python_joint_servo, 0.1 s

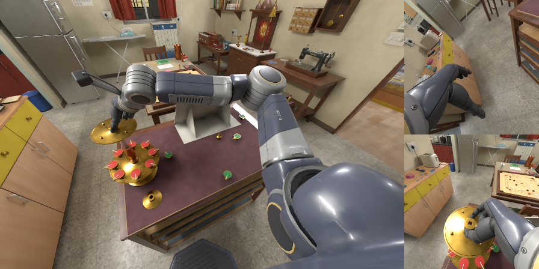R joints 19 105 -83 88 73 -59 91, 546 94 1145, 1 56 -83, 100 -2 0, 16, tips 16 25 124, 15 68 125, 7 45 63, -10 43 56, -22 42 51. L joints 88 60 -52 84 63 -83 -18, 430 557 983, 0 0 -100, -100 -9 0, 96, tips 15 12 123, 21 -106 124, 4 -106 125, -13 -107 122, -28 -104 102. Torso joints 581. Base. Head -25 45. Camera 108 -32 1445, 64 -30 -71, -42 -91 0
right.servo_j([0.330, 1.826, -1.445, 1.542, 1.281, -1.021, 1.587])
right.gripper.move(0.016)
right.move_thumb(0.016, 0.025, 0.124)
right.move_index(0.015, 0.068, 0.125)
right.move_middle(0.007, 0.045, 0.063)
right.move_ring(-0.010, 0.043, 0.056)
right.move_little(-0.022, 0.042, 0.051)
left.servo_j([1.541, 1.041, -0.911, 1.460, 1.099, -1.446, -0.316])
left.gripper.move(0.096)
left.move_thumb(0.015, 0.012, 0.123)
left.move_index(0.021, -0.106, 0.124)
left.move_middle(0.004, -0.106, 0.125)
left.move_ring(-0.013, -0.107, 0.122)
left.move_little(-0.028, -0.104, 0.102)
torso.move(0.581)
base.move(0.000, 0.000, 0.000)
head.move(-0.435, 0.784)

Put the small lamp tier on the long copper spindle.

right.servo_j([0.332, 1.794, -1.466, 1.561, 1.240, -1.003, 1.608])
right.gripper.move(0.001)
right.move_thumb(0.019, 0.051, 0.116)
right.move_index(0.019, 0.044, 0.117)
right.move_ring(-0.010, 0.042, 0.056)
right.move_little(-0.021, 0.041, 0.052)
left.servo_j([1.543, 1.040, -0.910, 1.461, 1.100, -1.445, -0.317])
